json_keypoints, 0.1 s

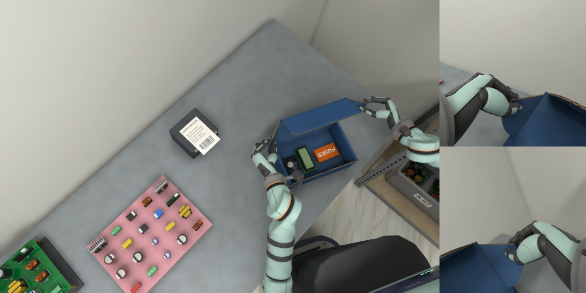R 535 -178 186, 61 72 -34, 77 -64 1, 0, tips 12 35 103, 18 45 105, 4 46 106. L 517 124 186, 68 -65 -34, -69 -72 0, 0, tips 13 -32 104, 20 -43 106, 3 -43 104. Base. Camera 246 368 1096, 32 -11 -94, -33 -94 0
{"right": {"points": [462.1, -263.8, 226.9, 527.3, -171.1, 186.1, 542.6, -183.9, 186.3], "thumb": [12.4, 34.5, 102.6], "index": [17.5, 44.8, 104.9], "middle": [3.6, 45.5, 105.5]}, "left": {"points": [435.4, 201.9, 227.1, 510.2, 116.7, 186.3, 524.0, 131.2, 186.3], "thumb": [13.0, -32.3, 104.1], "index": [20.1, -42.6, 105.7], "middle": [3.4, -43.5, 104.3]}, "base": [0.0, 0.0, 0.000]}

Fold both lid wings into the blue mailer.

{"right": {"points": [434.2, -241.2, 223.7, 510.4, -156.3, 185.2, 524.1, -170.9, 185.4], "thumb": [14.0, 43.7, 98.5], "index": [16.8, 35.5, 101.0], "middle": [4.1, 38.2, 102.3]}, "left": {"points": [409.8, 176.7, 224.6, 494.6, 100.7, 185.6, 506.8, 117.1, 185.6], "thumb": [14.8, -46.5, 97.9], "index": [16.8, -30.1, 100.6], "middle": [3.6, -40.5, 103.0]}}
